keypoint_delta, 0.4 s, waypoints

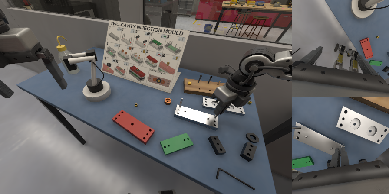R 283 354 271, 0 100 0, 95 0 31, 6. L -269 182 212, 0 100 0, 97 0 26, 110. Base. Camera 1254, 0 71 70, 100 0 0

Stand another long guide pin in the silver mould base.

R500500500489500496511500504 L500501500 B500500500
